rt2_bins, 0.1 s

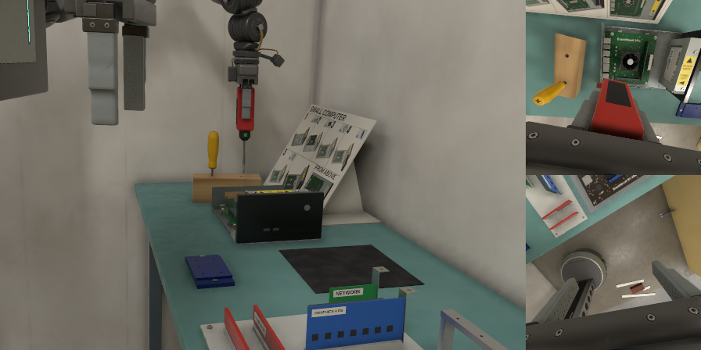R 425 -469 361, 0 0 -100, 0 -100 0, 110. L 540 395 266, 0 0 -100, 12 -99 0, 42. Base. Camera 539 -981 411, 4 98 -21, 100 -3 4

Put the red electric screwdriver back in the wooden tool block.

0 128 128 128 128 128 128 0 126 148 125 127 128 124 181 128 128 128
